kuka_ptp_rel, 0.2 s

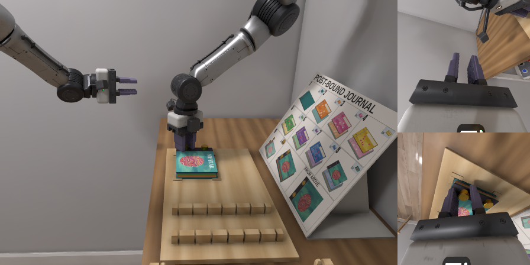R joints 39 -2 -126 72 41 -55 -109, 204 52 48, 0 0 -100, 59 -81 0, 27. L joints -1 49 -54 83 -14 52 128, 282 211 205, 26 -96 -6, -9 4 -99, 21. Torso joints 748. Base. Camera -688 86 452, 92 -8 -38, -7 -100 3

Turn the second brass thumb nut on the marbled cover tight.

R: PTP_REL {A1 -0.04, A2 -0.16, A3 -0.09, A4 -0.30, A5 0.18, A6 0.08, A7 -23.69}
L: PTP_REL {A1 0.03, A2 -0.08, A3 -0.02, A4 -0.14, A5 -0.02, A6 0.06, A7 -0.02}
